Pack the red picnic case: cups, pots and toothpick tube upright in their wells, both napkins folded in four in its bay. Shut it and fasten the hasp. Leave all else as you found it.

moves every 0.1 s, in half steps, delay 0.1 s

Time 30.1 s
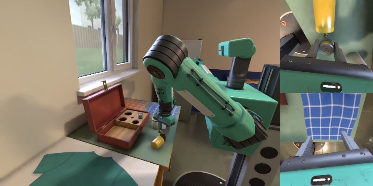C518 R555585516500600500517500599080e633529566 L537616418500600501435500576037e520504346

hold
hold
L499468498
L499434498
L500408500e531474453
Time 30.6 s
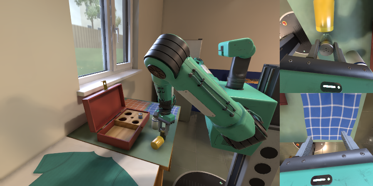C518 R555585516500600500517500599080e633529566 L537610418500600501435499576037e522503342

L497398505500502500500e531474460
L481410533500518500500e512490490
L466434561500534500500
L453466583500546500500
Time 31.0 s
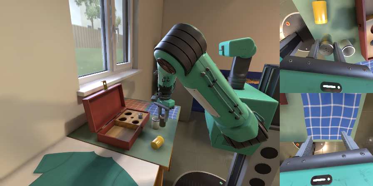C518 R556584516500600500517500599080e633529566 L533591425500600501446499584037e525500339

L448490592500552500500
L446502597500554500500e459538588
L446504597501554502500e465540588
L446502597501554502500e469544587
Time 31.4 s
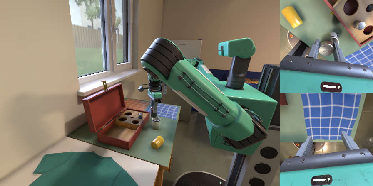C518 R555585516500600500517500599080e633529566 L521590446501600500483500598037e517508357

L446502597503554500500e474548586
L446502597503554500500e479550589
L445504595501552502500e485552590
L448512587501548502500e491552587
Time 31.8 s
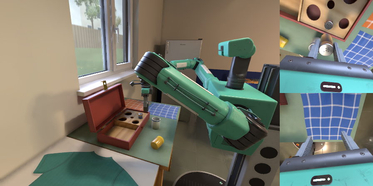C518 R555585516500600500517500599080e633529566 L509590467501600500523500597037e512518376

L459522575501542502500
L472534548501524502500
L487542522501508502500
L495530504
